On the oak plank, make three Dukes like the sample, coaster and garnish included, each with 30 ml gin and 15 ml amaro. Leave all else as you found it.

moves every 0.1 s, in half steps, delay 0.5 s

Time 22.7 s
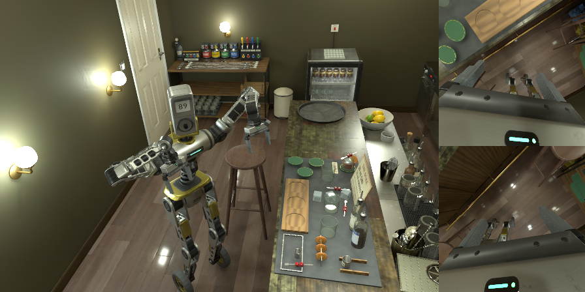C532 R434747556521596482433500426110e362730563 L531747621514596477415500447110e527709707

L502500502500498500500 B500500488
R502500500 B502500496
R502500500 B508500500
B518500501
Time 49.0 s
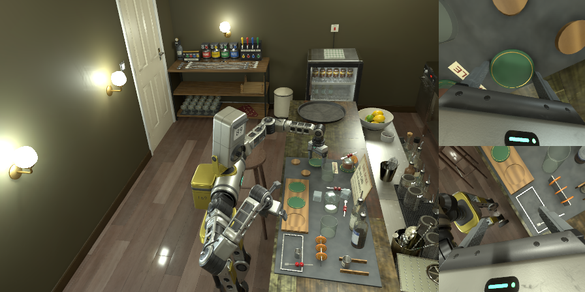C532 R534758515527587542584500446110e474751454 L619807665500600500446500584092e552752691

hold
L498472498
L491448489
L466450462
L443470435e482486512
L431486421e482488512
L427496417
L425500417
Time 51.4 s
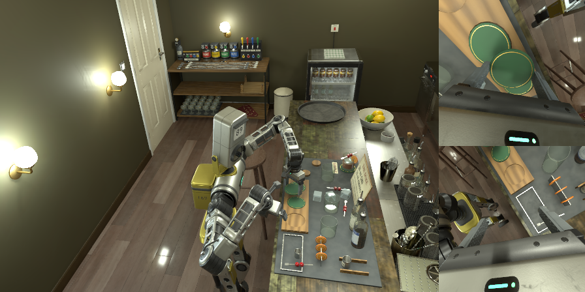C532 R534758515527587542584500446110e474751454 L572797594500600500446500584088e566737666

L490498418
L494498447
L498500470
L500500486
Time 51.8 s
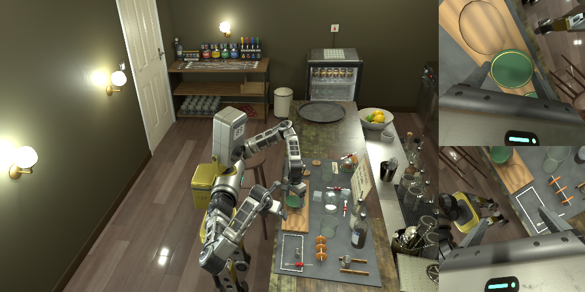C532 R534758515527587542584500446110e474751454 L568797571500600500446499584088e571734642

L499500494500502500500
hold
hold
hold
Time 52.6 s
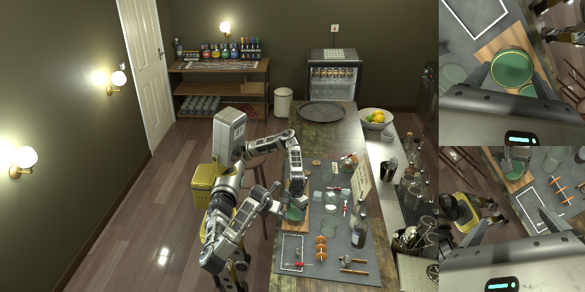C532 R534758515527587542584500446110e474752454 L566797551500600500447500585088e570735623

L500522500
L500514500
L500506500
L500504500
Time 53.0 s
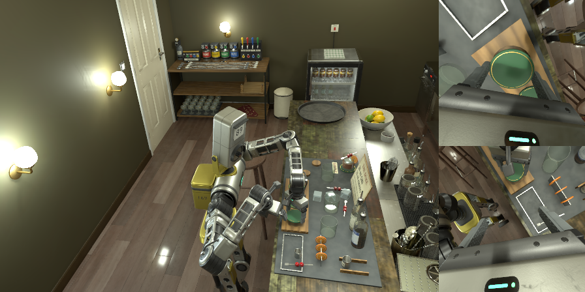C532 R534758515527587542584500446110e474752454 L566801551500600500446500584088e571737623

hold
L500500500500500500513
hold
hold
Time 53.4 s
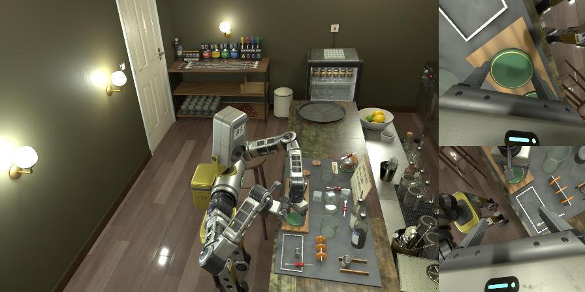C532 R534758515527587542584500446110e474751454 L566805551500600500446500584088e571739622

hold
hold
hold
L502474500
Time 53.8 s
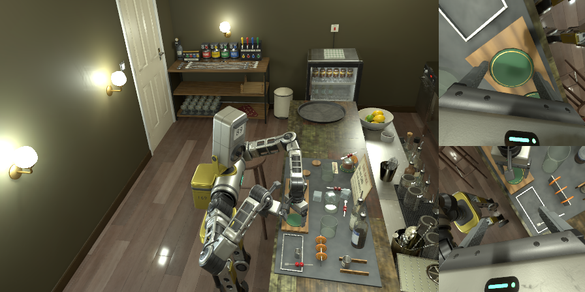C532 R534758515527587542584500446110e474751454 L566805551500600500446500584101e571739622

L510450503
L537440512
L564444522
L583452528e499488526
L591460531500500500497e499492522
L593464531e500498514
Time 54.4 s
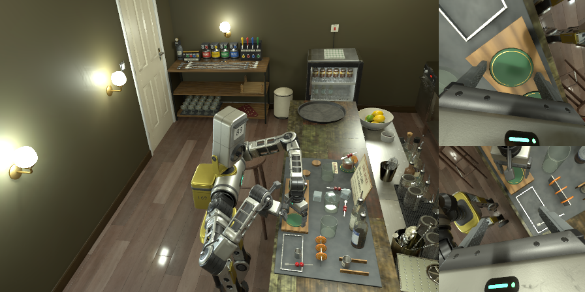C532 R535758515527587542584500446110e474751454 L566803551500600500446500584101e571738623

L595466531e499498508
L595466531
L591466531
L577470527
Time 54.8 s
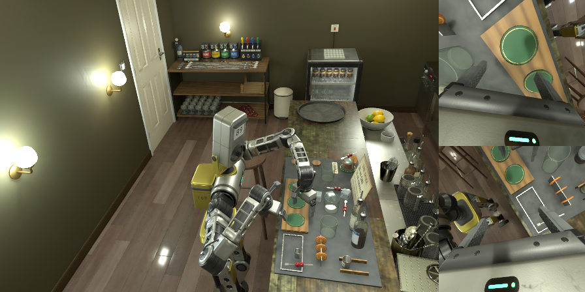C532 R534758515527587542584500446110e474751454 L578792555500600500446500584101e571735627

L562476521
L541484513
L523492507
L512496503
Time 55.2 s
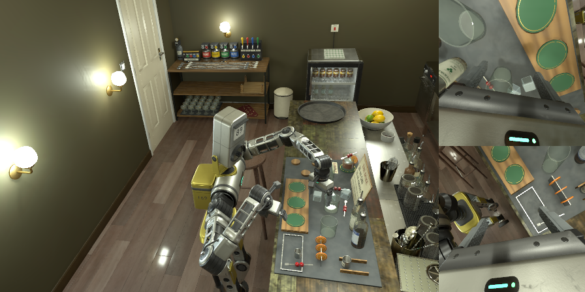C532 R534758515527587542584500446110e474751454 L599784562499600500446500584098e571735629

L506498501
hold
L500500500
hold
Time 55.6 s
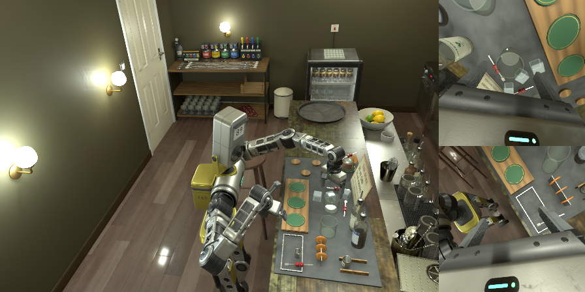C532 R534758515527587542584500446110e474751454 L612779567499600500446500584098e571736625

hold
L500522500
L500544500
L502556500500502500500
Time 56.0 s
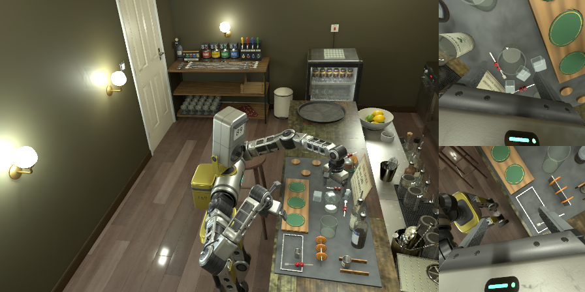C532 R534758515527587542584500446110e474751454 L614778568500600500446500584098e570736624

L502556500e507518511
L500552500
L500546500
L500534500
L500522500
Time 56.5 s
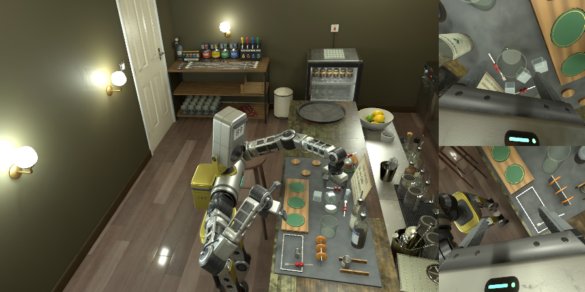C532 R534758515527587542584500446110e474751454 L614782568500600500446500584098e571738625

L500510500
hold
hold
L500500500500500500482
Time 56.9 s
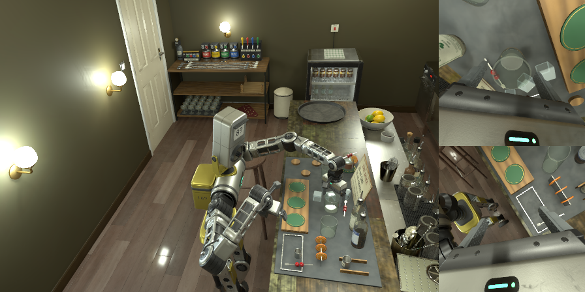C532 R534758515527587542584500446110e474752454 L614794568500600500447500585098e573742627

hold
hold
hold
hold
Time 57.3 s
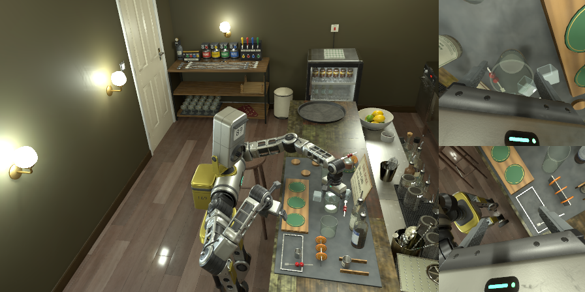C532 R534758515527587542584500446110e474752454 L614797568500600500447500585098e573744627

hold
L500500500500500500493
hold
L500500500500500500493
hold
L500500500500500500493
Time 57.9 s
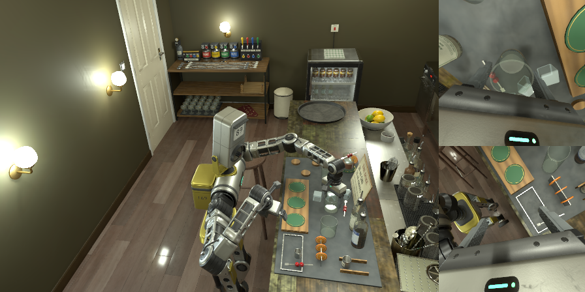C532 R534758515527587542584500446110e474752454 L614797568500600500447500585080e573744627

L500500500500500500504
hold
hold
hold
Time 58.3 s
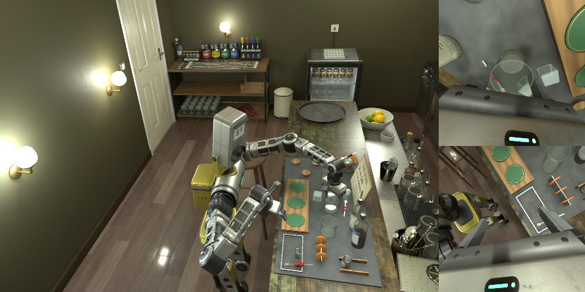C532 R534758515527587542584500446110e474752454 L614797568500600500447500585073e573744627

hold
L498476502
L492450503
L464444514
L431456524e491458559
L409474534
L401488537500498500500
L399494536
L401496535e485482557
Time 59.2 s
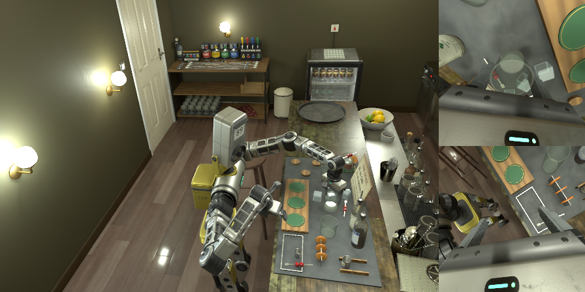C532 R535758515527587542584500446110e474752454 L613790568500600500447500585073e573742628

L414496532e485482544
L428496526e488488533
L452498516e493494521
L473498509e495494511
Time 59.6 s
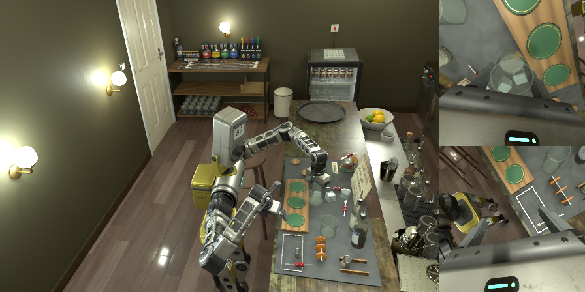C532 R534758515527587542584500446110e474752454 L593786575501600500446501584073e571735642

L487498505
hold
L498500502
hold
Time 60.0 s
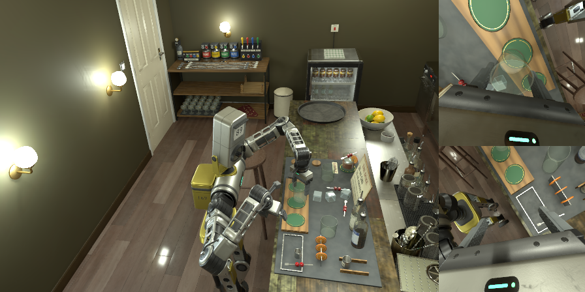C532 R534758515527587542584500446110e474752454 L576785581501600500446501584073e568732652

hold
hold
L500518500
L498534500500500502500
L498534500
